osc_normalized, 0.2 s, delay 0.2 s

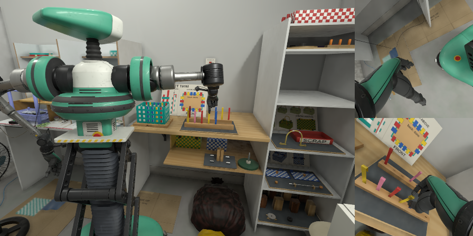R 457 -595 935, 0 0 -100, 98 -20 0, 7, tips 15 31 124, 16 62 125, 7 43 74, -10 40 66, -22 39 60. L 146 365 639, -50 2 -87, -87 0 50, 96, tips 15 12 123, 21 -106 124, 4 -106 125, -13 -107 122, -28 -104 102. Base. Camera -808 -331 1281, 95 -3 -30, -3 -100 0

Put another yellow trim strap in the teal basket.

[0.000, 0.001, -0.004, 0.000, 0.000, 0.000, 1.00, 0.004, 0.030, 0.001, 0.001, -0.024, 0.000, 0.000, 0.000, 0.000, 0.000, 0.000, 0.000, 0.000, 0.000, 0.000, 0.000, 0.000, 0.000, 0.000, 0.000, 0.000, -1.00, 0.000, 0.000, 0.000, 0.000, 0.000, 0.000, 0.000, 0.000, 0.000, 0.000, 0.000, 0.000, 0.000, 0.000, 0.000, 0.000, 0.000, 0.000]
